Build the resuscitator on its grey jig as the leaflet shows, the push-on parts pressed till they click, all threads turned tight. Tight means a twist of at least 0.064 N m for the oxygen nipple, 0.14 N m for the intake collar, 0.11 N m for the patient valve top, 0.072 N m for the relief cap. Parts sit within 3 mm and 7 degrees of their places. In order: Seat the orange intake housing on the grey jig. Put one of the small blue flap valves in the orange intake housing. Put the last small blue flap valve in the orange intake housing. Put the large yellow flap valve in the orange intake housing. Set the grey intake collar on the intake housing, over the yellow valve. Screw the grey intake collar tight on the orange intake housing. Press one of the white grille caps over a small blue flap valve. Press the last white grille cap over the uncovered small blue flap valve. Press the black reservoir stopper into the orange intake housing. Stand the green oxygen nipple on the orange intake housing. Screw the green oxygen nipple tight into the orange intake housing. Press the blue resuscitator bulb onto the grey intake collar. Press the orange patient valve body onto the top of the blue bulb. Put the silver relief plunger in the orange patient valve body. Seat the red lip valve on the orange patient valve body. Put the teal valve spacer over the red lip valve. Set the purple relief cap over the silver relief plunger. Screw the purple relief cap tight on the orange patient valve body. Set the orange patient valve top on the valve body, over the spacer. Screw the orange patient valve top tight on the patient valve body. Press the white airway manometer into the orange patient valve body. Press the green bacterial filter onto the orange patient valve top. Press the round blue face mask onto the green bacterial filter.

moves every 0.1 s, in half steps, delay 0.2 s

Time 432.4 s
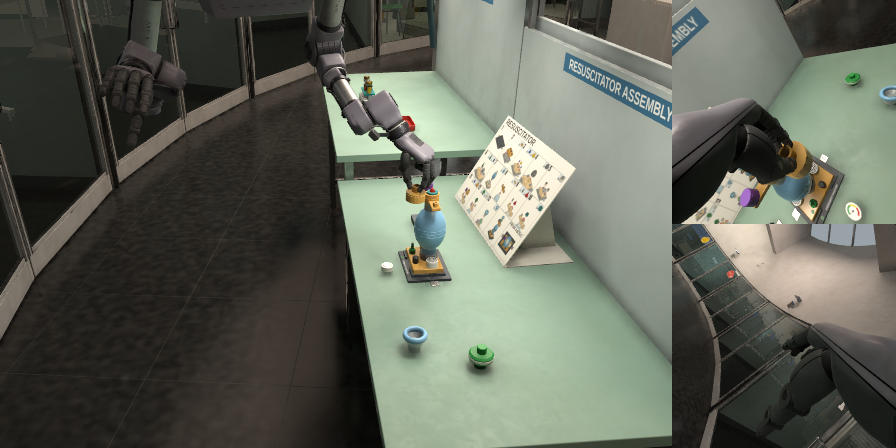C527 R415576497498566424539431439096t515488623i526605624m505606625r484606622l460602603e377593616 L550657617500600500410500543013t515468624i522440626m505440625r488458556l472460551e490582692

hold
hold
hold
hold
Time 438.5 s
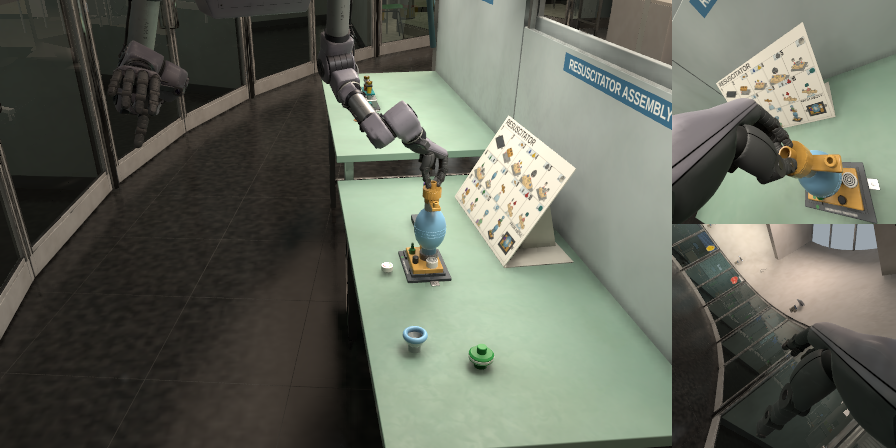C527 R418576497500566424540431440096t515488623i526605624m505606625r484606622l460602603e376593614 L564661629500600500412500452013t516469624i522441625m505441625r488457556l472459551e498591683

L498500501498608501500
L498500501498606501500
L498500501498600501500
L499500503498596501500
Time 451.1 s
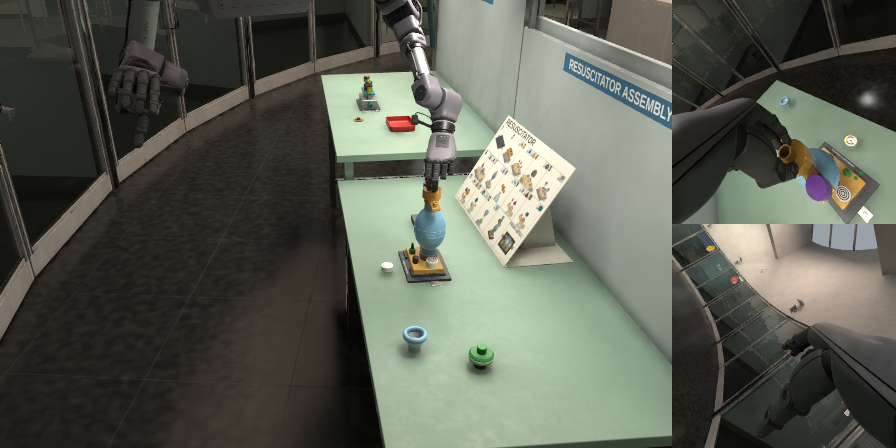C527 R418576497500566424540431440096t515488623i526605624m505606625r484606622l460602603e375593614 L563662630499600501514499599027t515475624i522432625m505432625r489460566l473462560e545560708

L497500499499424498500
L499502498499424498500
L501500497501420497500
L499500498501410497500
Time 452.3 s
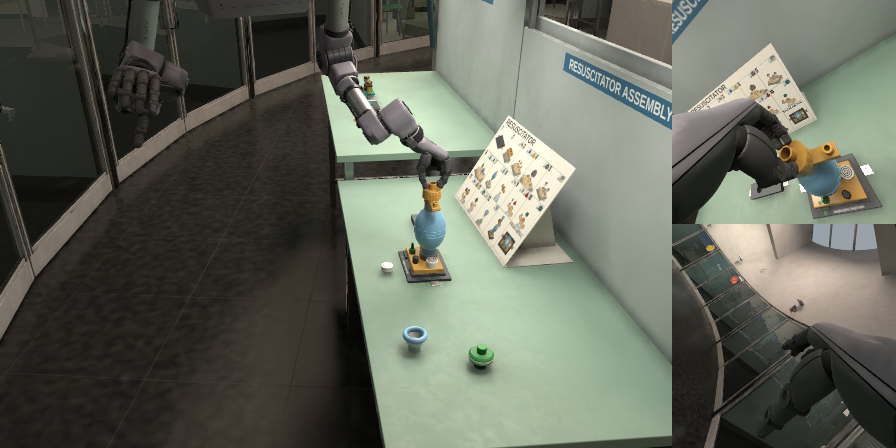C527 R418576497500565424540431440096t515488623i526605624m505606625r484606622l460602603e376593614 L564662630499600499407499464027t515475624i522432625m505432625r489460566l473462560e498588689

L500500500503406501500
L500498500503448501500
hold
hold
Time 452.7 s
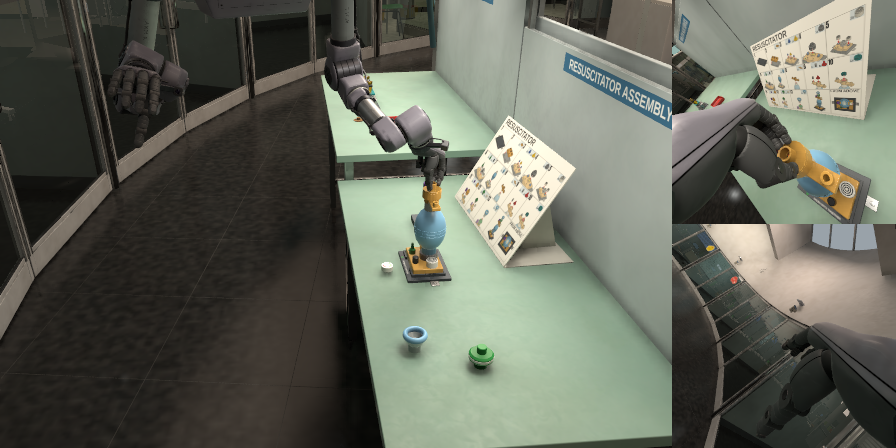C527 R418576497500565424540431440096t515488623i526605624m505606625r484606622l460602603e376593614 L564662630501600499452499412027t515475624i522432625m505432625r489460566l473462560e504595673

hold
Lt500498500i500502500m500502500
Lt500496500i500504500m500504500
Lt500496500m500504500
L500500500500502500500t500496500i500504500m500504500
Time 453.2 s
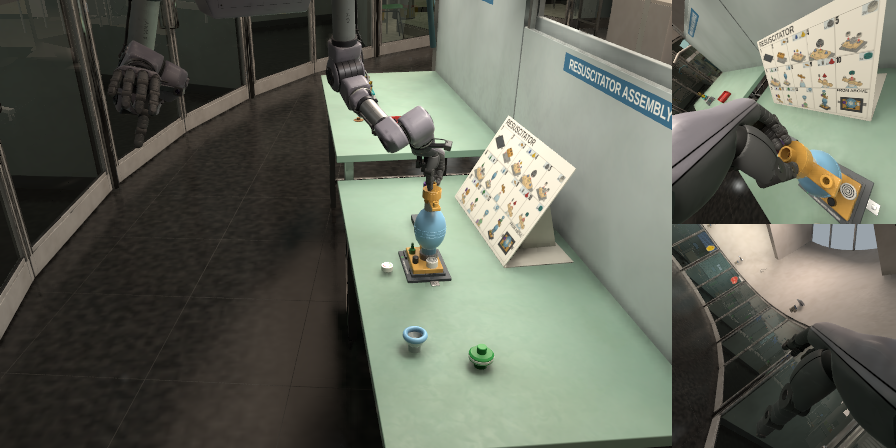C527 R418576497500566424540431440096t515488623i526605624m505606625r484606622l460602603e376593614 L564662630500600500455500411025t515474624i522433625m505433625r489460566l473462560e505595672

Lt500496500i500504500m500504500
L500500500500504500500t500501500i500504500m500504500
L500500500500514500500i500500501m500505500
L500500500500528500500t500495499i500502500m500501500
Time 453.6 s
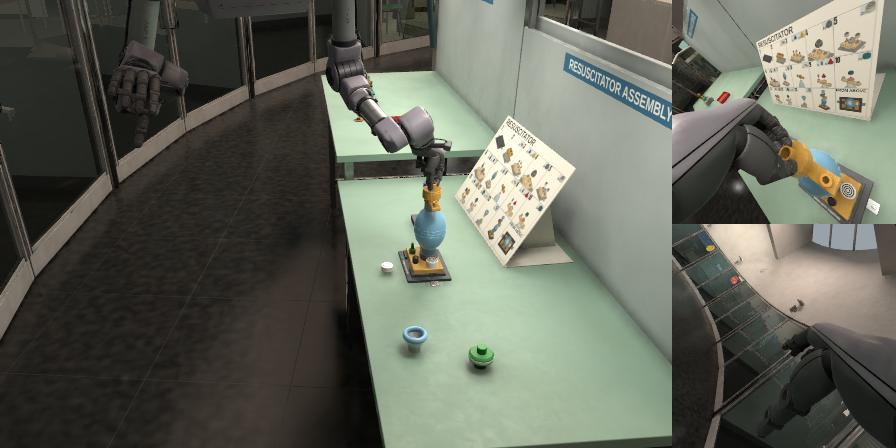C527 R418576497500566424540431440096t515488623i526605624m505606625r484606622l460602603e376593614 L564662630500600500453500411018t515471625i522438625m505438625r489460566l473462560e505595672

L500500500500558500500t501485496i500506498m500503498r500500498l500500498
L500500500500588500500t501481495i499508497m500505497r500500497
L498500501500602500500t501486496i500506497l500500497
L500500500500606500500t501485495i499507497m500506497r500500497
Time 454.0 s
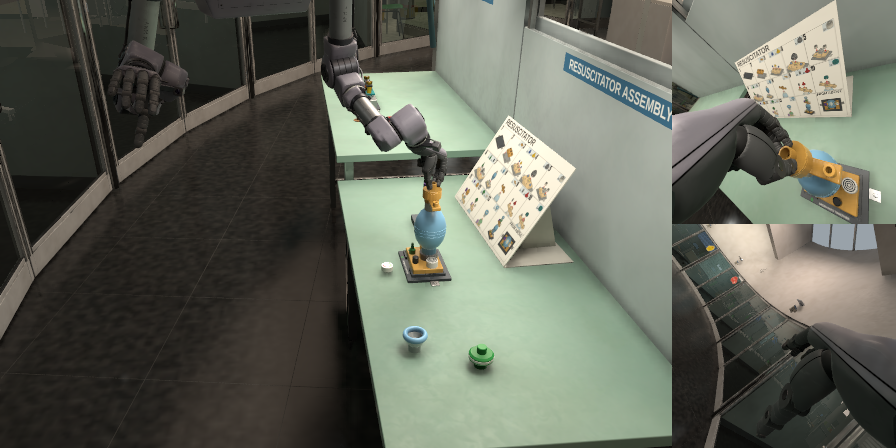C527 R418576497500565424540431440096t515488623i526605624m505606625r484606622l460602603e376593614 L564662630500600500427500432015t516469624i522439625m505439625r489460565l473462559e501594676

L500500500499604498500t501483494i499508497m500507497r500500497l500500498
L500500500497606499500t501481493i499509497m500508496l500500498
L500500500498608501500t501479493i499511497m500509496r500500497l500500498
L500498500498604501500l500500498
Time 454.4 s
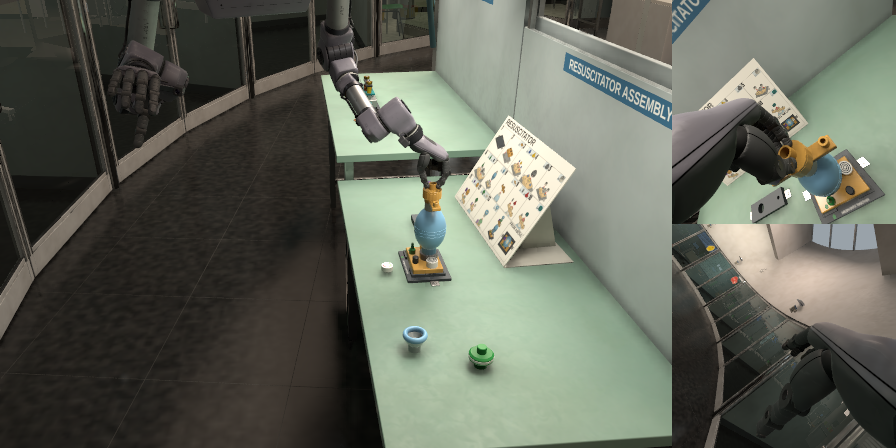C527 R417576497500566424540431440096t515488623i526605624m505606625r484606622l460602603e376593614 L563662629500600501400500505014t516468624i522439625m505440625r489460561l473462556e498586693

L499498503498600501500r500499497l500499498
L499500503498590501500l500499498
L500500500498586501500
L500500500498578501500i499511496r500499498l500499498
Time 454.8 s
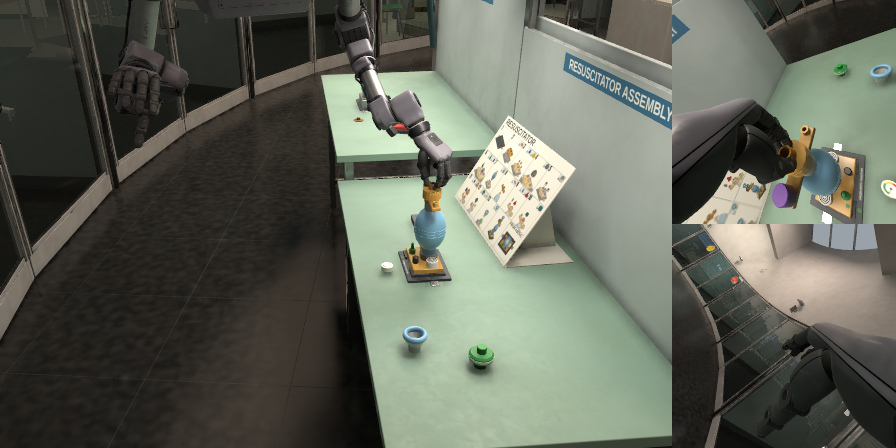C527 R418576497500566425540431440096t515488623i526605624m505606625r484606622l460602603e376593614 L563662630500600501431499572013t516468624i522439625m505440625r488459558l473462553e511574708

L501500502500576500500
L501500502501574502500
L501500502501574502500
L501500502501576502500
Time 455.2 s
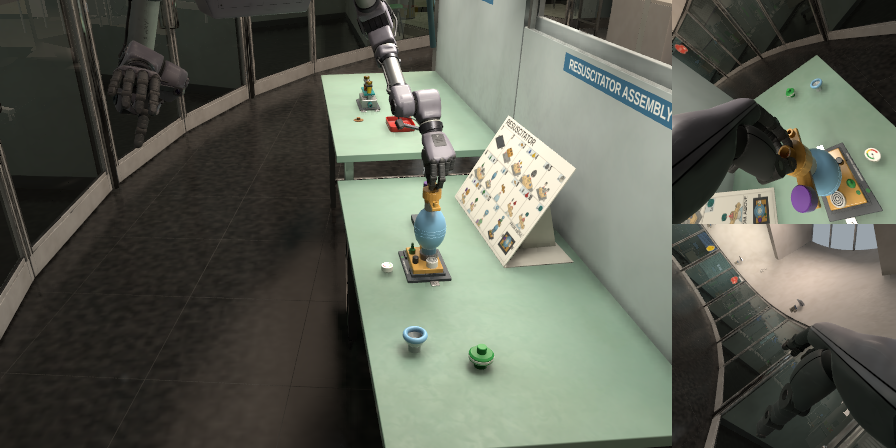C527 R418576497500566424540431440096t515488623i526605624m505606625r484606622l460602603e376593614 L563662630501600500483500599013t516468624i522439625m505440625r488458556l472461551e528566711

L500500500501582502500
L500500500502590503500
L500498500500598504500
L500498500499604503500
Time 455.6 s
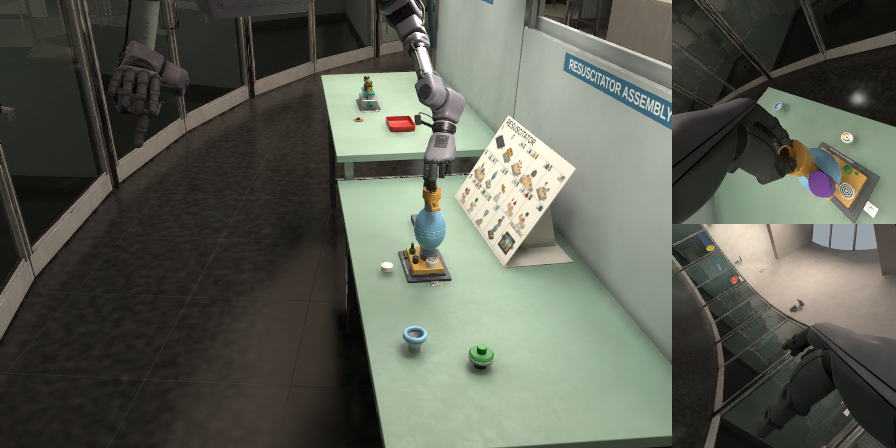C527 R418576497500565424540431440096t515488623i526605624m505606625r484606622l460602603e376593614 L563663630502600500541499591013t516468624i522439625m505440625r488458556l472461551e547560707

L500500500501606502500
L500500500503606501500
L502500499503606501500
L503500501503606501500
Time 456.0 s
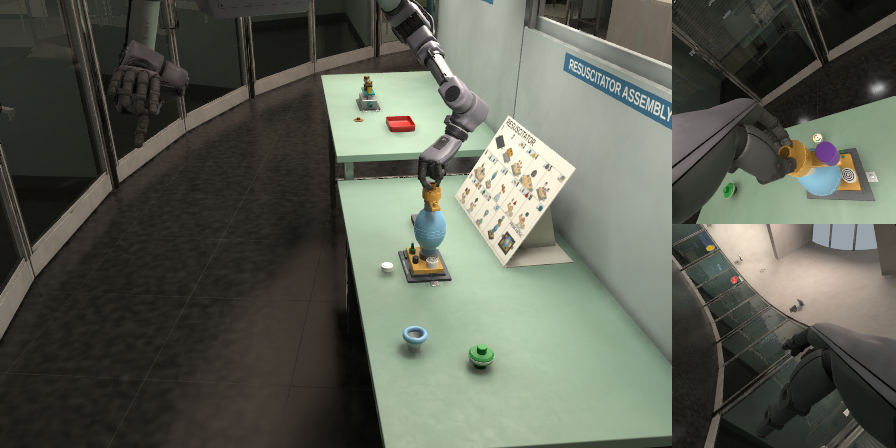C527 R418576497500565424540431440096t515488623i526605624m505606625r484606622l460602603e376593614 L563663630501600499593499536013t515468624i522439625m505440625r488458556l472461551e552568695

L500500500503608501500
L500500500504604500500
L500498500504570500500
L500498500503528501500
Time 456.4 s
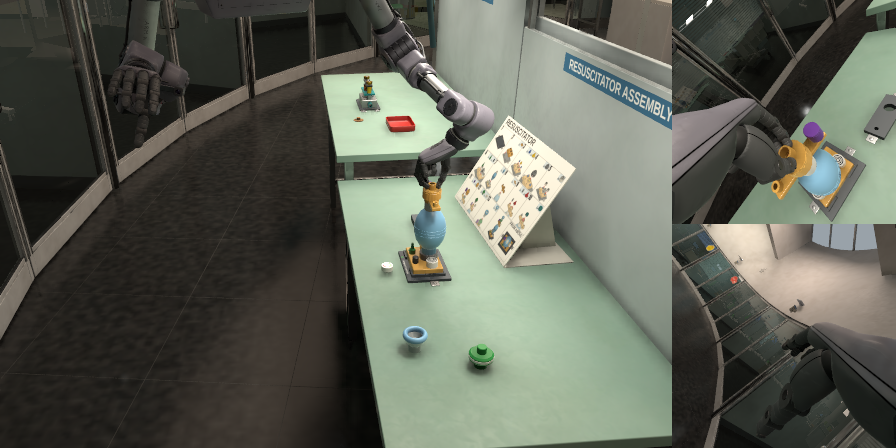C527 R418576497500565424540431440096t515488623i526605624m505606625r484606622l460602603e376593614 L564663630500600498591499458013t515468624i522439625m505440625r488458556l472461551e543583679

L501498502503506501500
Lt500484495i499508498m500507497r500499500l500499500
Lt500487496i500506498m500506498
Lt500493498i500503499m500503499
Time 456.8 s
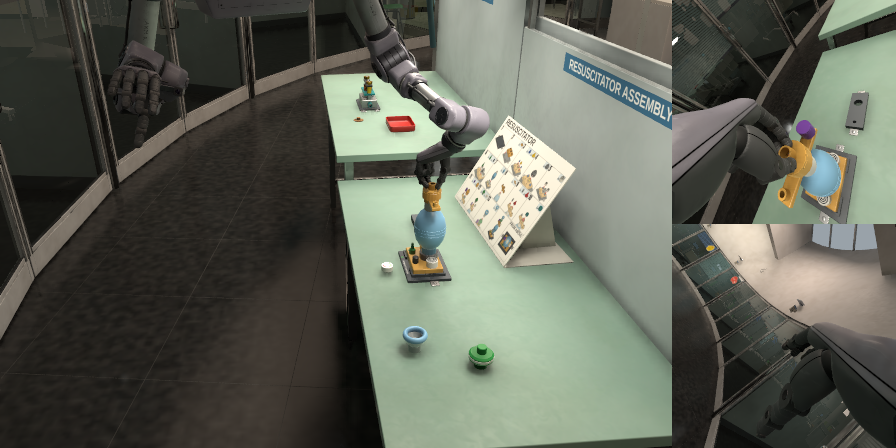C527 R418576497500565424540431440096t515488623i526605624m505606625r484606622l460602603e376593614 L563663630500600500580500439013t515468624i522439625m505440625r488458556l472461551e537589673

Lt501500500i500500499m500501500r500501500l500501500
L500500500500498500500m500500499
Lt500500499i500499500m500499500
L500500500500498500500t500500499
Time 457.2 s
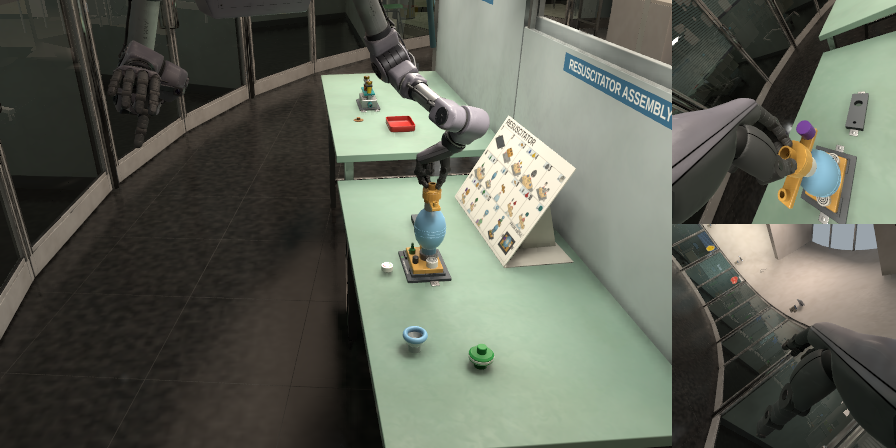C527 R418576497500566424540431440096t515488623i526605624m505606625r484606622l460602603e376593614 L563662630500600500580500440016t515470624i522438625m505439625r488458556l472460551e537589673

L500500500500496500500t500501500i500498501m500498500
L500500500500490500500t500504500i500495500m500494500r500500501l500500501
L500500500500482500500t500505500r500501505l500501504
L501500502500458500500t500503500r500501505l500501506
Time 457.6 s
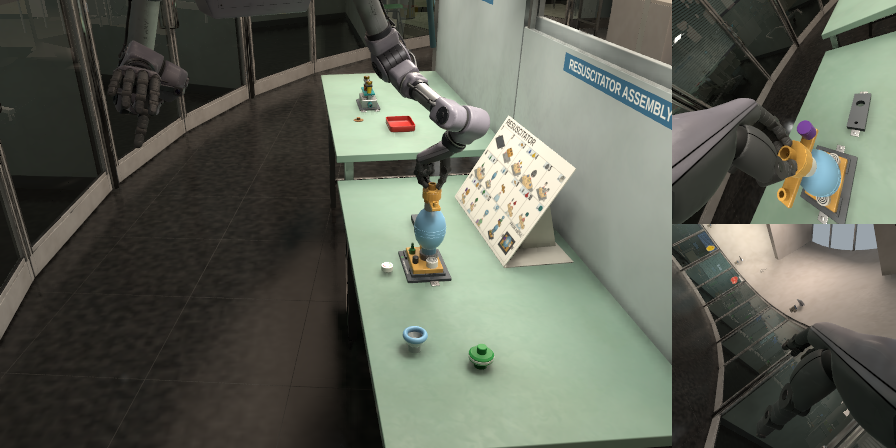C527 R418576497500566424540431440096t515488623i526605624m505606625r484606622l460602603e376593614 L563663630500600500582500442019t515471624i522437626m505437625r488458556l472461551e537588673

L501500502499426498500r500501505l500502505
L501498502500408500500i500499500r500501505l500501504
L498498501498398501500r500501505l500500503
L499498498498398501500
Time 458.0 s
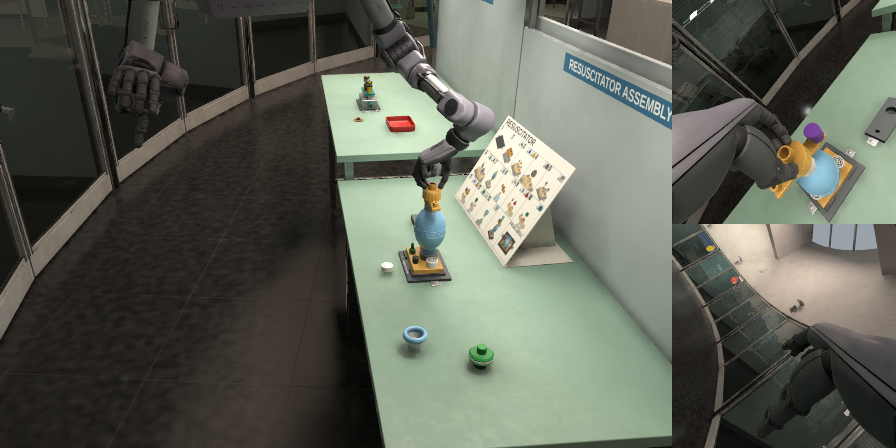C527 R418576497500566424540431440096t515488623i526605624m505606625r484606622l460602603e375593614 L563663630501600500598499479027t515475624i522433625m505432625r489459561l473463557e543583679

L498500501498398501500
L499500498497400499500
L500500500497402499500
L499500498497404499500
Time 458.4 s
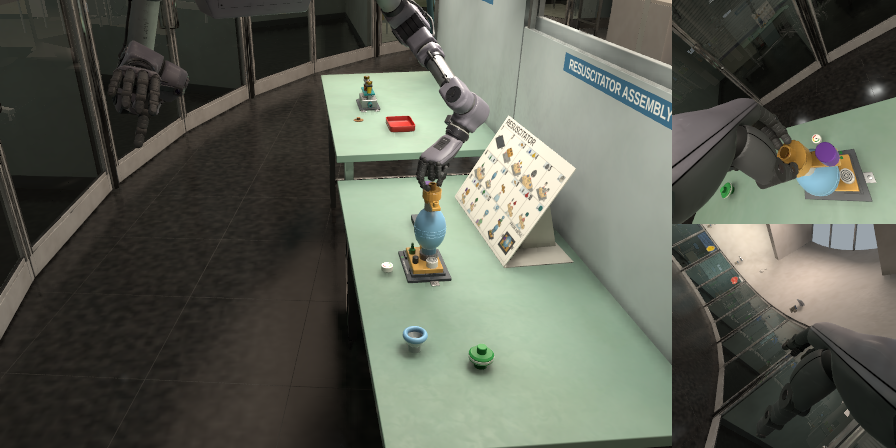C527 R418576497500566425540431440096t515488623i526605624m505606625r484606622l460602603e375593614 L563663630500600501584499554028t515475624i522432625m505432625r489460566l473462559e552568694

L498500501497406499500
L497500499497410499500
L499500498499420498500
L498498497499426498500
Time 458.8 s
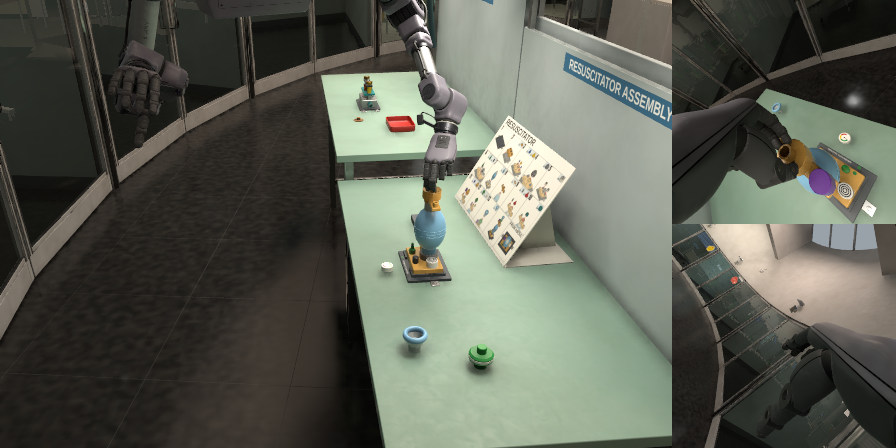C527 R418576497500566424540431440096t515488623i526605624m505606625r484606622l460602603e375593614 L563663630500600501528499596028t515475624i522432625m505432625r489460566l473462559e549560706

L499498498498426497500
L499500498498428497500
L497502499499428498500
L499500498499422498500
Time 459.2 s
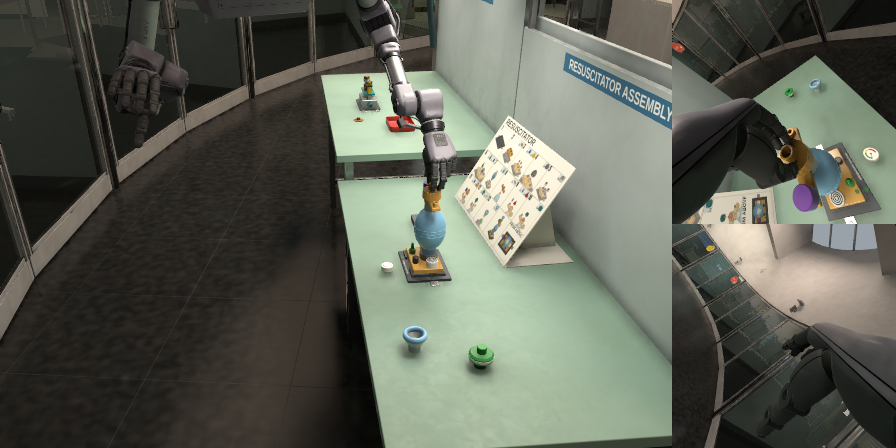C527 R418576497500566424540431440096t515488623i526605624m505606625r484606622l460602603e376593614 L563662630499600501471499596028t515475624i522432625m505432625r489460566l473462559e529566711

L499500498499416498500
L501500497501410497500
L502500499501404497500
L501500497501402497500
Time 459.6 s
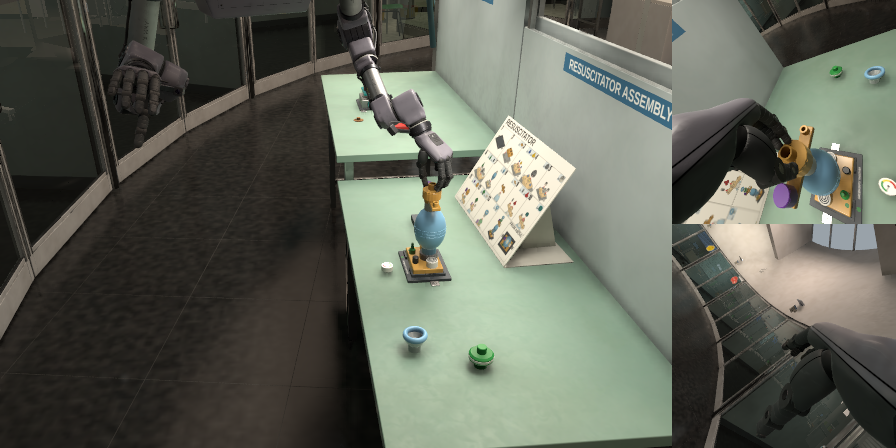C527 R418576497500565424540431440096t515488623i526605624m505606625r484606622l460602603e376593614 L563662630499600500422499562028t515475624i522432625m505432625r489460566l473462559e513573709

L502500499502400499500
L502500499502400499500
L500500500502400499500
L500500500502400499500
